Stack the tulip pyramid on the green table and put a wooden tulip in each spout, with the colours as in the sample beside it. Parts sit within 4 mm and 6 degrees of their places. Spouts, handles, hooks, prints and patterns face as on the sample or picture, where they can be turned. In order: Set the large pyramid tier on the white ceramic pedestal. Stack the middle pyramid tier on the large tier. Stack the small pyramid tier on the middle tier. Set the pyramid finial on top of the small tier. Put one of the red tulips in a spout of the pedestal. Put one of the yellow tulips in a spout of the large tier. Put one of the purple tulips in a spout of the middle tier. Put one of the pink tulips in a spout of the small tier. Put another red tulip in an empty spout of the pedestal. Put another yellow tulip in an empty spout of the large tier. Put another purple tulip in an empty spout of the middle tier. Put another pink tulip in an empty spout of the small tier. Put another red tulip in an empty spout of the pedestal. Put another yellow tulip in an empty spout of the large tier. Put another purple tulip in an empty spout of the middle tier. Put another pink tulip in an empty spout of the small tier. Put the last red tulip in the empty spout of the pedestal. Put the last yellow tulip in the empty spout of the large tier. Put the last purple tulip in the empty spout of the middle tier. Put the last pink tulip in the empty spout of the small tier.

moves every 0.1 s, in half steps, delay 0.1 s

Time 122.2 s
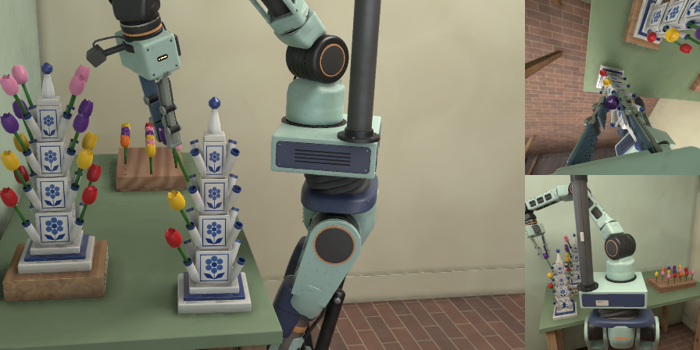C516 R458570545516595528440487579024e481486605

R500500500
hold
R500502500
R502508504
R507516507
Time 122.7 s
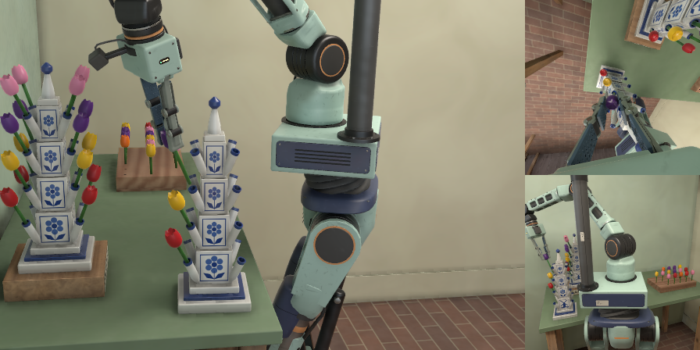C516 R458571546516595527440488579024e481485605

R508520510498500499500
R506520509
R506520509
R507520507
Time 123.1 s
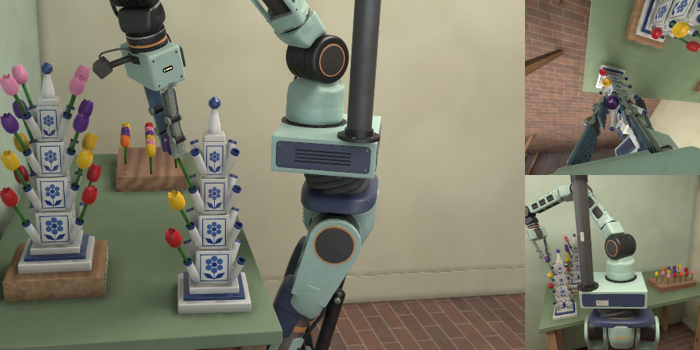C516 R460574547517595527440489579024e481485607

R507520507
R507520507
R507518507
R505516506
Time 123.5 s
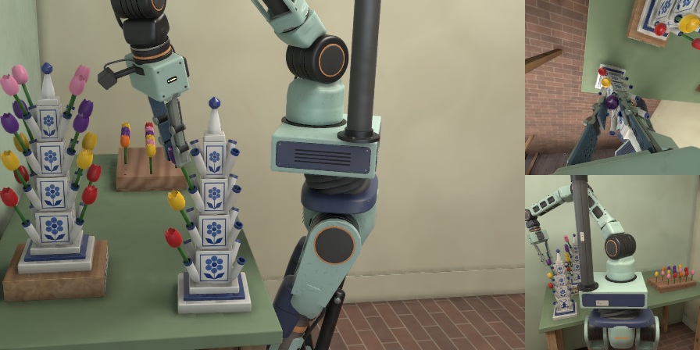C516 R461579549517595527440489579024e480484608

R502508504
hold
hold
hold
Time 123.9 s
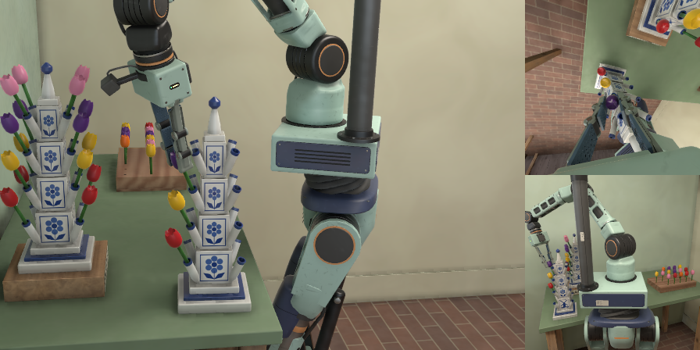C516 R462581550517595527440489579024e480484608

R500500500500500500517
hold
hold
hold
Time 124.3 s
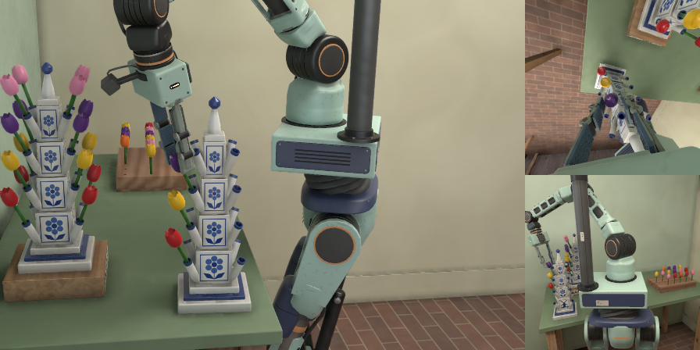C516 R462581550517595526440489579042e480484608

hold
hold
R495484494
R487466487
R480450486
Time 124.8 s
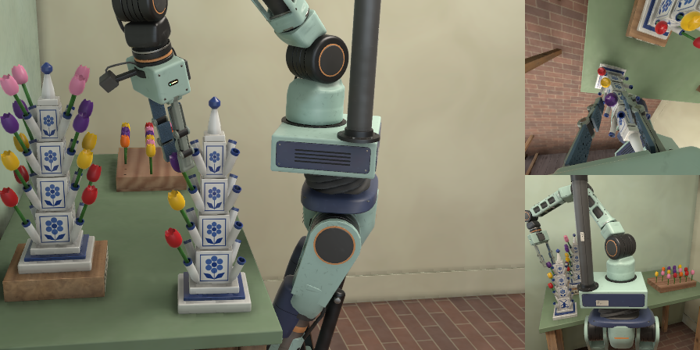C516 R461579549517595527440489579042e481484608

R478444497501502503500
R480454530499506504500
R482472565500510507500
R484492594500514507500
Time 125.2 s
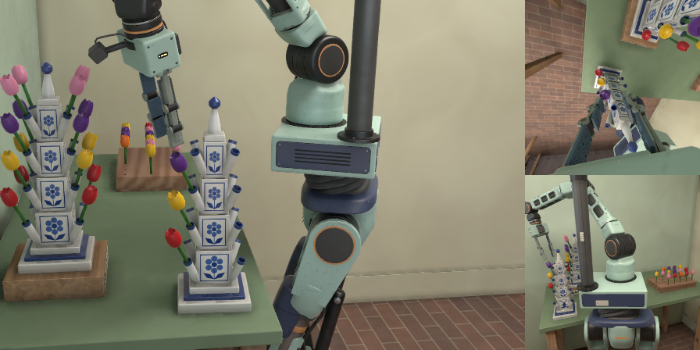C516 R457569552516595526442488581042e482482610

R487504607500514507500
R489512611499514509500
R490514610499514509500
R491516608500514507500
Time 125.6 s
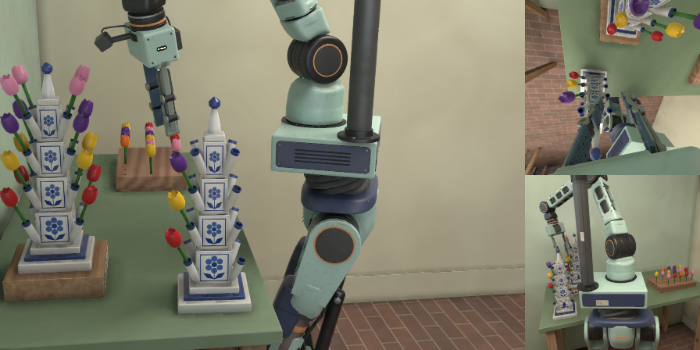C516 R454570576512597523452485587042e491471625

R493518609500514507500
R493518609500514507500
R494516608500512507500
R493518609500512507500
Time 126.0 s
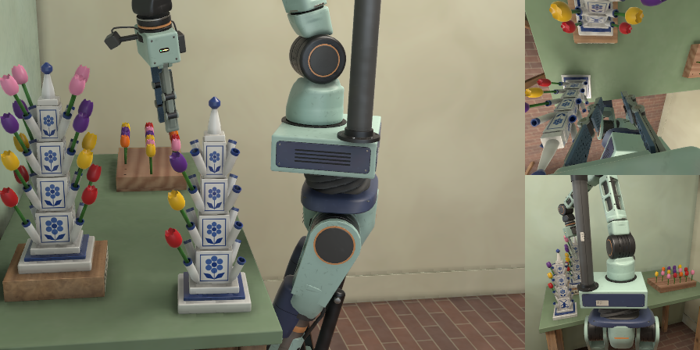C516 R452574600509597521463484591042e502464635

R493518609499514509500
R491518608499514509500
R491518608500514507500
R492520611500514507500
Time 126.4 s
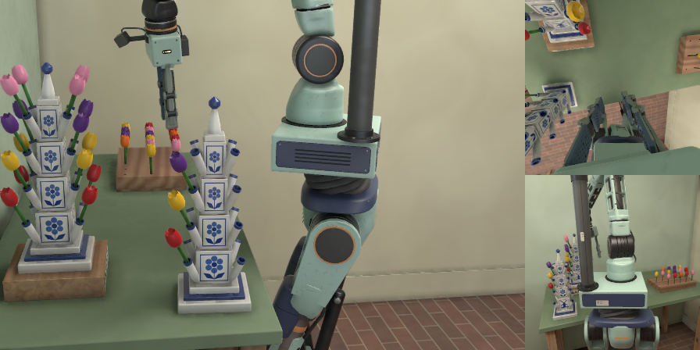C516 R451578624505598518473483595042e512460641

R494518608500512507500
R494518608499512509500
R492518606499514509500
R491518608500514507500
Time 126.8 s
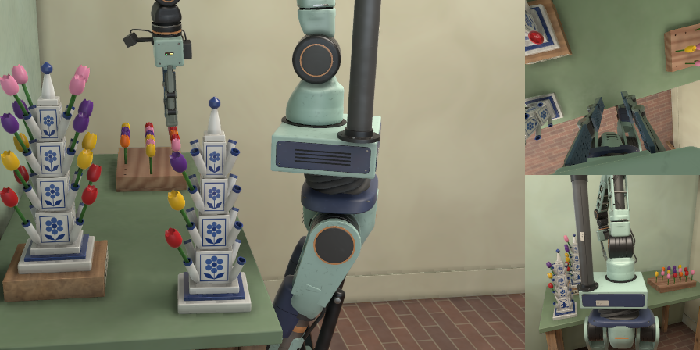C516 R449582647501599516484484597042e517459645

R493518609500514507500
R492520611498514506500
R492520611497514508500
R493520609497514508500
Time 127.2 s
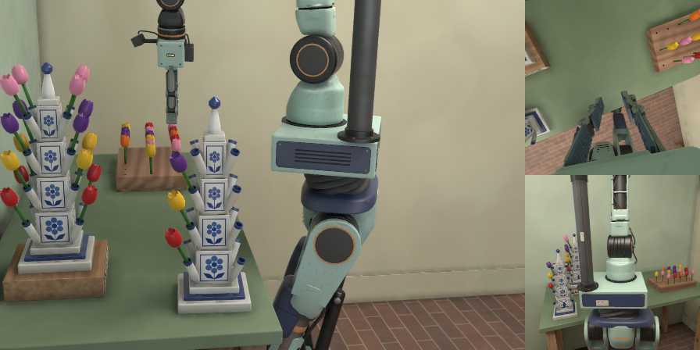C516 R447587671498599514495486599042e515460649

R493518609500514507500
R493518609500514507500
R491520608497514508500
R493520609497514508500e470518557
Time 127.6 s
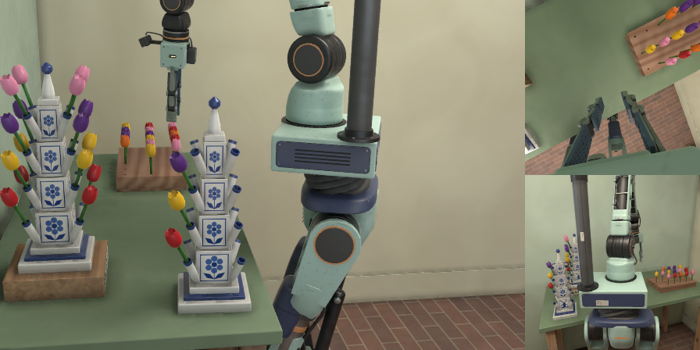C516 R446591695494599512507488599042e509462656

R493520609498514506500
R492520611497514508500
R491522608497514508500
R493524609497514508500
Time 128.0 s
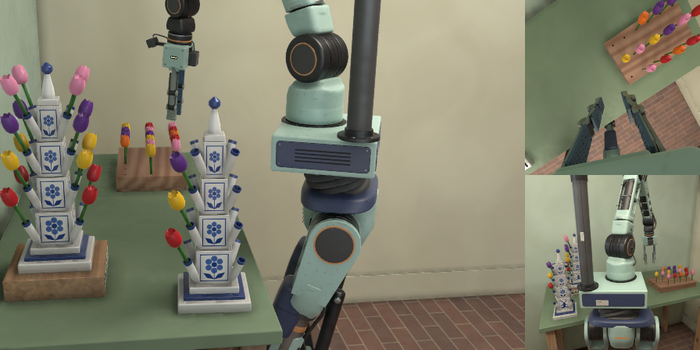C516 R444595720490599509518492598042e502466670

R492526606497514508500
R492530606497514508500
R493536602497514505500
R494548586497512505500
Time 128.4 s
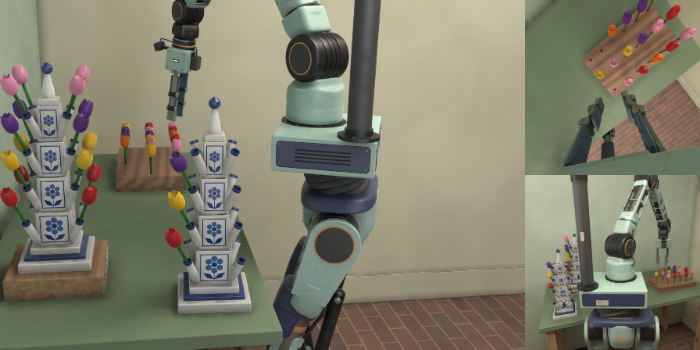C516 R443602743486599507528497596042e498475686

R493556570498510506500
R495552543499508504500
R499540519
R499520502
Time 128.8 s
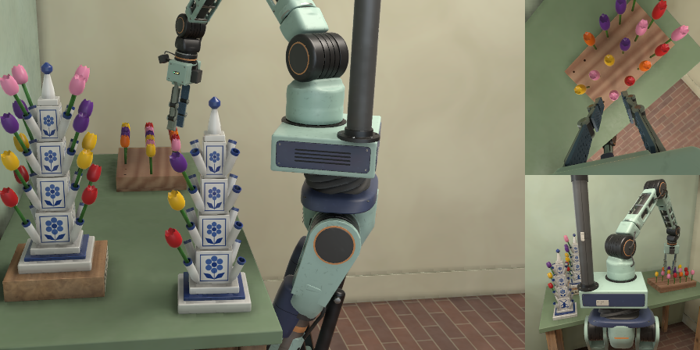C516 R442612756484599506535500594042e494486699

hold
hold
R500500500
R500504500
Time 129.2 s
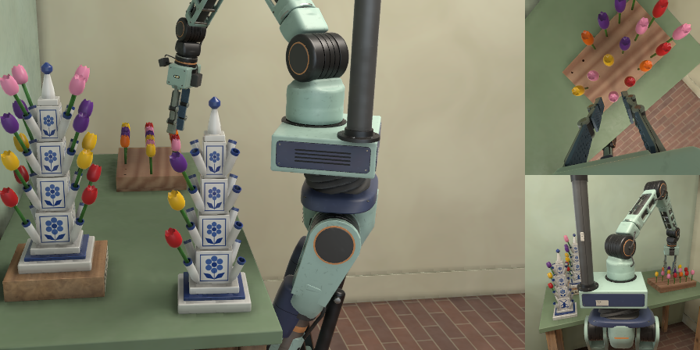C516 R442614756484598506535500594042e493487700

R500516500
R500532500
R500546500
R500554500
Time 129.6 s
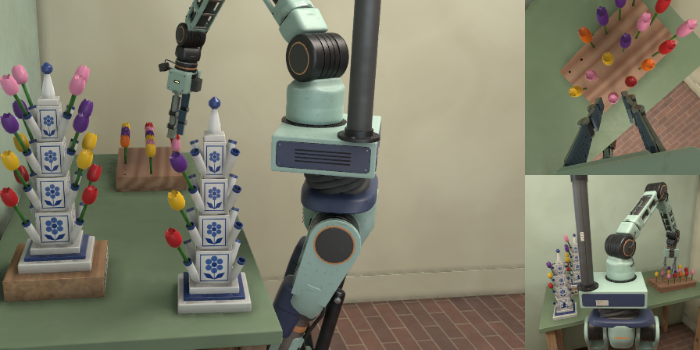C516 R442619756484599506535500594042e493489701

R500546500
R500530500
R500514500
hold
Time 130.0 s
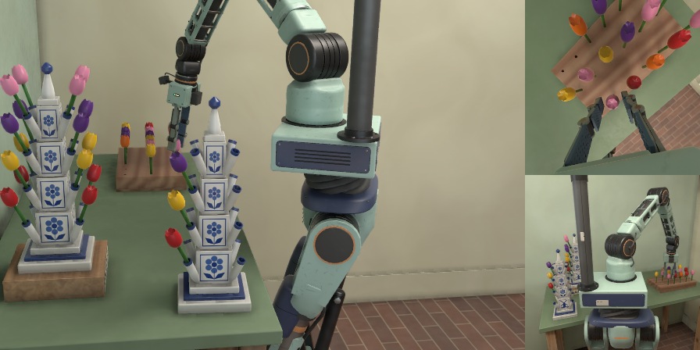C516 R442627756484599506535500594042e490494705

hold
R500500500500500500460
R500500500500500500460
R500500500500500500460
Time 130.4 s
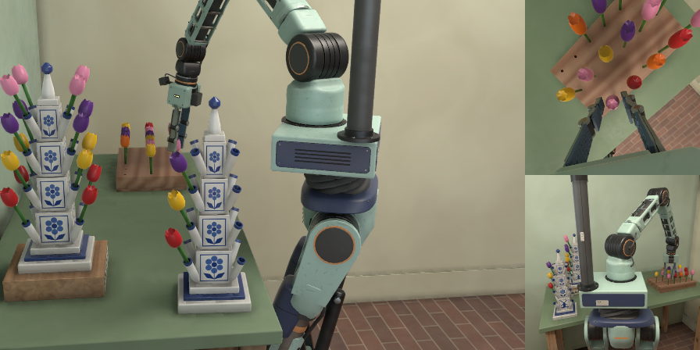C516 R442628756484598506535500594040e490494705

hold
hold
hold
hold
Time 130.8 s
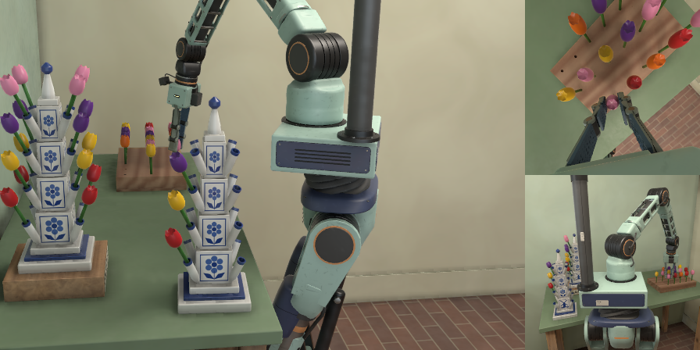C516 R442628756484598506535500594025e490494705

hold
R500482500
R500460500
R501432498
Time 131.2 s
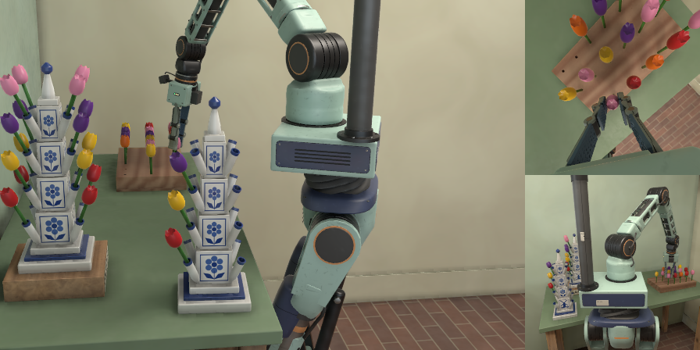C516 R442626756484598507535500594025e491494705

R500414493
R500410471501494498500
R502418448502490497500
R503432422505488493500
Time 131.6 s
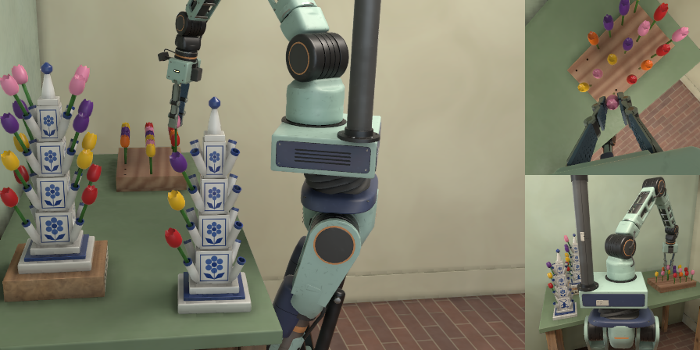C516 R442608752484598507532498595024e495484697

R505448409503486492500
R505458401503484492500
R505464397503484492500
R505468394503484492500
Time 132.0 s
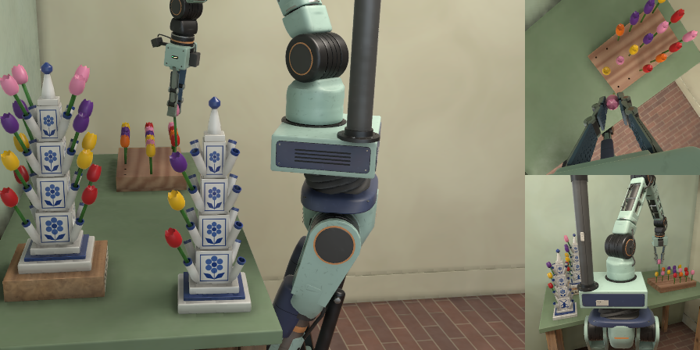C516 R443596732488599509522494597024e499472681

R505470394503482492500
R505470397503482492500
R504470396501484491500
R504470396501484491500
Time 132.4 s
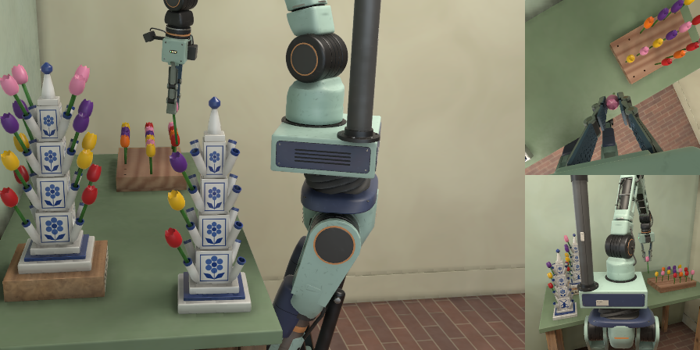C516 R444590712491599511510490599024e505464665

R504472396503484492500
R505472394503482492500
R505472394501482491500
R505470394501484491500
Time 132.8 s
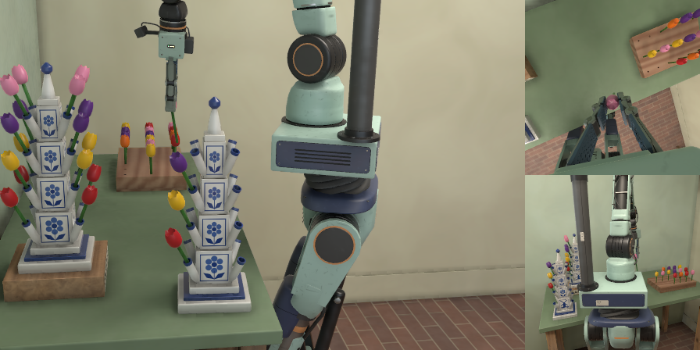C516 R445583686496599514495486599024e513460654

R505472397500484493500
R504472396500484493500
R504472396501484491500
R504472396501484491500
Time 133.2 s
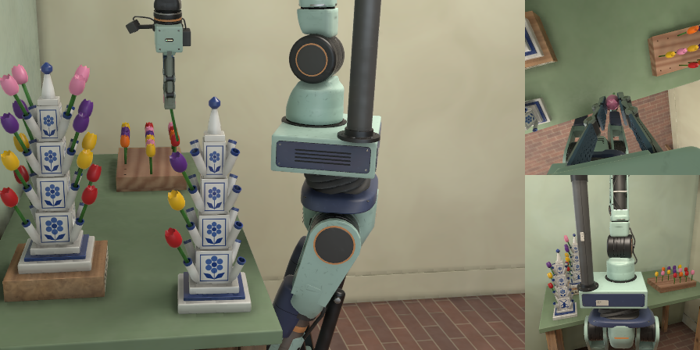C516 R446576663500599515482485597024e519459648

R505470397500484493500
R506470395498484492500
R506472395500484490500
R505472394500482490500
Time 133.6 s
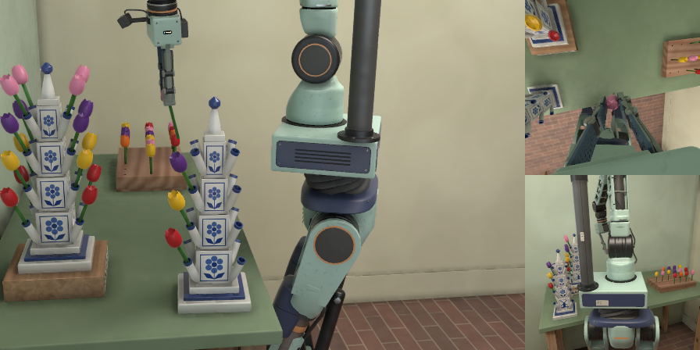C516 R448570640504599517470485594024e521459644

R506470395500484493500
R508470394500484493500
R506472395498484492500
R506472395500484490500
